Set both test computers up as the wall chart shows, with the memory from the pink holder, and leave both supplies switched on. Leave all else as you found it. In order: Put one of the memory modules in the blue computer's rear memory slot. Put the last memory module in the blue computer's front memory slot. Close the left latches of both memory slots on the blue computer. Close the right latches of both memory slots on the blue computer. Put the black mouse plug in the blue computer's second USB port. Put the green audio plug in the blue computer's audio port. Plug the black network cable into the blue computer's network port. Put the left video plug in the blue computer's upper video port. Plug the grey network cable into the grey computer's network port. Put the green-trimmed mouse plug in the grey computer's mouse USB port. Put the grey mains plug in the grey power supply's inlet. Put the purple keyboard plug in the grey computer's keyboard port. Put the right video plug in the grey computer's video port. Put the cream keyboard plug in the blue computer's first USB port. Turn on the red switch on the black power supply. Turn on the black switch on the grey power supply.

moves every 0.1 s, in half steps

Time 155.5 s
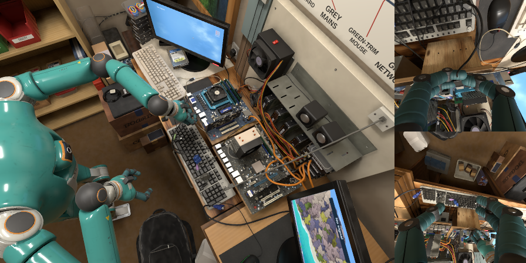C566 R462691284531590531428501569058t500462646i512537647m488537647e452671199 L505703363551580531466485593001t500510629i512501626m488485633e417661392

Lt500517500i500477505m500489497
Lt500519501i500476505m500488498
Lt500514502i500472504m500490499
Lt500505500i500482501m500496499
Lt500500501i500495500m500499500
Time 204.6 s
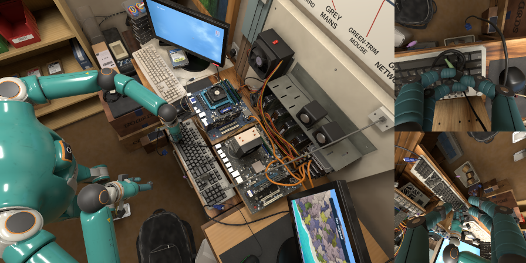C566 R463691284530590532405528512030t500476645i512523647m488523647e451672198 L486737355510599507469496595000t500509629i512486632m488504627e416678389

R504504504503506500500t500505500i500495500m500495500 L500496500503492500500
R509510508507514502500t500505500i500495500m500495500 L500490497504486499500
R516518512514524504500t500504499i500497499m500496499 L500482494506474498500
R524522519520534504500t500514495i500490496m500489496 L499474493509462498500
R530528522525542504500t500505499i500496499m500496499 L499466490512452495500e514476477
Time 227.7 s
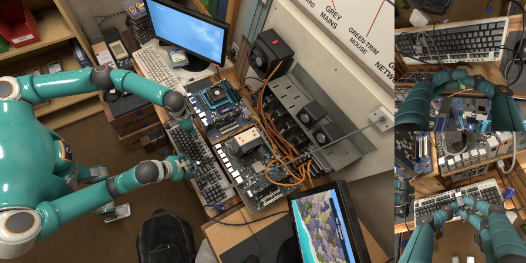C566 R505702305556577531531515406000t500490645i512513646m488500644e429718285 L505705344525597496470512595000t500508629i512504628m488493631e423659376

L514484531496514498500
L506494519499508499500
hold
hold
hold
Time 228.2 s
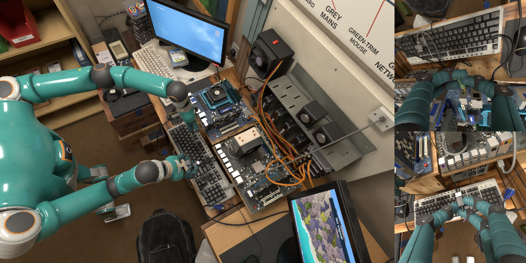C566 R505702304556577531531515406000t500490645i512513646m488500644e429718285 L507703348525597493477513596000t500508629i512504628m488493631e422658377

hold
hold
hold
hold
hold
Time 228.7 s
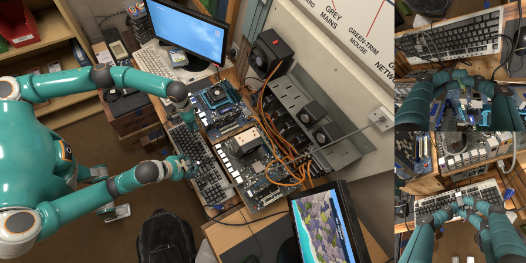C566 R505702304556577531531515406000t500490645i512513646m488500644e429718285 L507703348525597493477513596000t500508629i512504628m488493631e422658377

hold
hold
hold
hold
hold
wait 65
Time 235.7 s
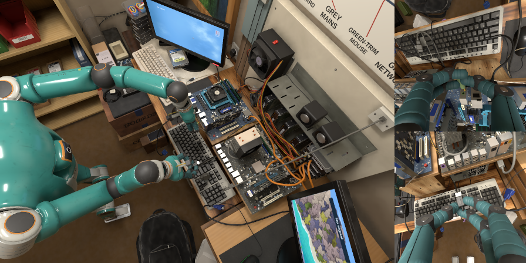C566 R505702304556577531531515406000t500490645i512513646m488500644e429718285 L507703348525597493477513596000t500508630i512504628m488493631e422658377

hold
hold
hold
hold
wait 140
R500498500 L500498500
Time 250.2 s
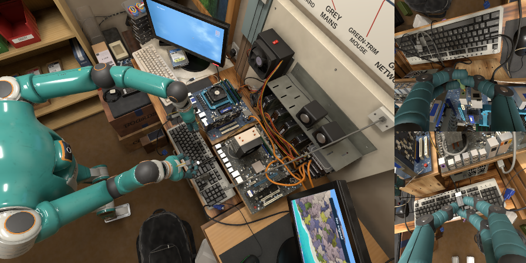C566 R505702304556577531531515406000t500490645i512513646m488500644e429718285 L507703348525597493477513596000t500508630i512504628m488493631e422658377

R500496500e511504504 L500496500e504498504
Re516508510 Le505502509
R500498500e508502536 L501500501e506512510
Re494488566 Le508514509
R500498500e490484573 Le508518509
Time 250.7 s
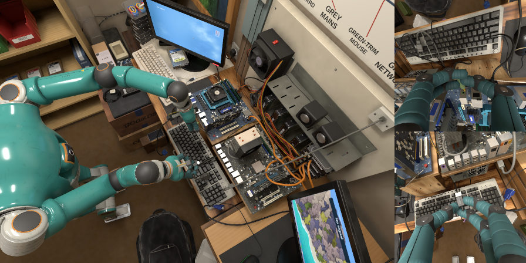C566 R506702305555577532532516406000t500490645i512513646m488500644e430718293 L507703348525597493477513596000t500508630i512504628m488493631e424660379

Rt500521489i500483493m500489494e492484563 L500498500e507516507
R499500499t500519490i500485494m500491495e496486549 Le507514505
Re496490535 Le505514503
R500500500e499494523 L500502500e504510502
R500500500e499498511 Le501504501
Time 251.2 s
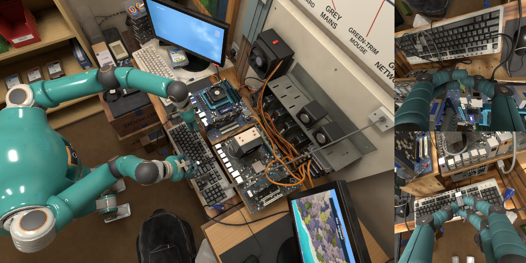C566 R505702305555577532532515406000t500490645i512513646m488500644e429714305 L507702348525597493477513596000t500508630i512504628m488493631e425664381

hold
hold
hold
hold
hold
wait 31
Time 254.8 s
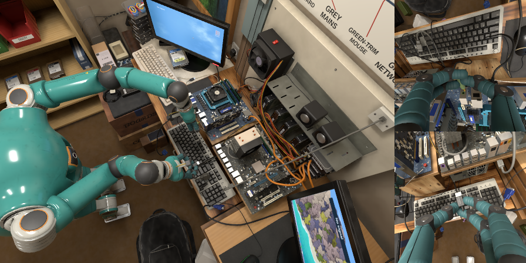C566 R505702305556577531532515406000t500490645i512513646m488500644e429715306 L507703348525597493477513596000t500508630i512504628m488493631e425665381

hold
hold
hold
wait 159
L500500500496504501500
L501500501493510501500
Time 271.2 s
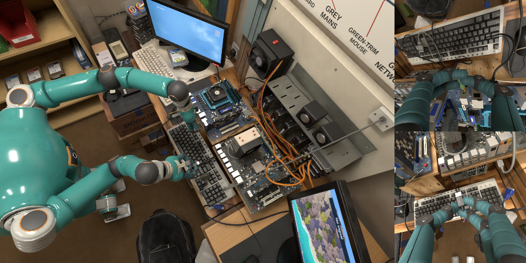C566 R505702304556577531532515406000t500490645i512513646m488500644e429715306 L507703348525597491478514597000t500508630i512504628m488493631e425665381

L503500503492514499500
L503500503489518499500
L501500501489516499500
L501500501493512501500
L501502501496508501500t500487491i500505496m500513493
